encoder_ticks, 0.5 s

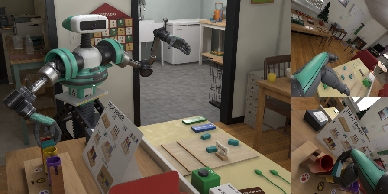R joints 24 67 20 63 89 -99 -88, 406 -614 978, 19 -10 -98, 51 86 1, 45, tips 13 13 124, 24 72 125, 6 73 125, -10 43 55, -22 42 51. L joints 30 54 22 126 65 -80 92, 477 309 1224, 55 -74 -38, -77 -63 12, 96, tips 15 12 123, 21 -106 124, 4 -106 125, -13 -107 122, -28 -104 102. Torso joints 241. Base. Camera 1464 -1379 1592, -56 76 -32, 81 59 -1
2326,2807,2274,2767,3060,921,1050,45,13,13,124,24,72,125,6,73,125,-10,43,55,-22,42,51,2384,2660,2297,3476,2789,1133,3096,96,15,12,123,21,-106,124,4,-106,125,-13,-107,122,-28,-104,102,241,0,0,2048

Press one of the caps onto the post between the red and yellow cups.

2157,2708,2489,2921,2996,976,1002,30,17,53,113,21,52,120,5,55,118,-11,43,56,-22,42,51,2385,2661,2294,3476,2788,1133,3097,96,15,12,123,21,-106,124,4,-106,125,-13,-107,122,-28,-104,102,241,0,0,2048
